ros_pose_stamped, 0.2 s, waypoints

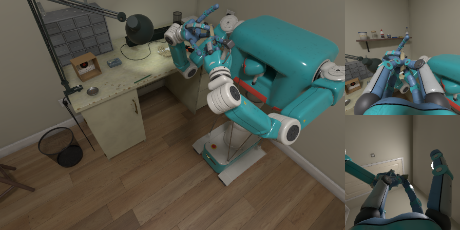R 432 -65 1252, -3 89 45, 77 -27 58, 0, tips 0 -4 121, 75 0 122, 0 6 123, -84 0 118. L 458 -9 1243, -52 -82 25, -56 54 62, 4, tips 0 9 124, 6 0 123, 0 -8 123, -5 0 123. Camera 881 372 1540, -37 -52 -77, -82 57 1
right_pose: {position: {x: 0.4318, y: -0.0647, z: 1.2521}, orientation: {x: -0.210, y: -0.479, z: -0.769, w: 0.366}}
right_gripper: {position: 0.0000}
right_thumb: {thumb_x: 0.0000, thumb_y: -0.0036, thumb_z: 0.1207}
right_index: {index_x: 0.0754, index_y: 0.0000, index_z: 0.1216}
right_middle: {middle_x: 0.0000, middle_y: 0.0055, middle_z: 0.1227}
right_ring: {ring_x: -0.0842, ring_y: 0.0000, ring_z: 0.1181}
left_pose: {position: {x: 0.4578, y: -0.0092, z: 1.2430}, orientation: {x: 0.461, y: -0.405, z: 0.121, w: 0.780}}
left_gripper: {position: 0.0044}
left_thumb: {thumb_x: 0.0000, thumb_y: 0.0094, thumb_z: 0.1237}
left_index: {index_x: 0.0058, index_y: 0.0000, index_z: 0.1228}
left_middle: {middle_x: 0.0000, middle_y: -0.0084, middle_z: 0.1235}
left_ring: {ring_x: -0.0051, ring_y: 0.0000, ring_z: 0.1227}

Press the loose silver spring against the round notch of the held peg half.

right_pose: {position: {x: 0.4401, y: -0.0650, z: 1.2621}, orientation: {x: -0.178, y: -0.521, z: -0.761, w: 0.343}}
right_gripper: {position: 0.0005}
right_thumb: {thumb_x: 0.0000, thumb_y: 0.0085, thumb_z: 0.1126}
right_index: {index_x: 0.0749, index_y: 0.0000, index_z: 0.1221}
right_middle: {middle_x: 0.0000, middle_y: -0.0143, middle_z: 0.1089}
right_ring: {ring_x: -0.0843, ring_y: 0.0000, ring_z: 0.1183}
left_pose: {position: {x: 0.4648, y: -0.0101, z: 1.2515}, orientation: {x: 0.434, y: -0.422, z: 0.168, w: 0.778}}
left_gripper: {position: 0.0000}
left_thumb: {thumb_x: 0.0010, thumb_y: -0.0076, thumb_z: 0.1136}
left_index: {index_x: -0.0125, index_y: 0.0000, index_z: 0.1106}
left_middle: {middle_x: 0.0030, middle_y: 0.0151, middle_z: 0.1075}
left_ring: {ring_x: 0.0126, ring_y: 0.0000, ring_z: 0.1115}
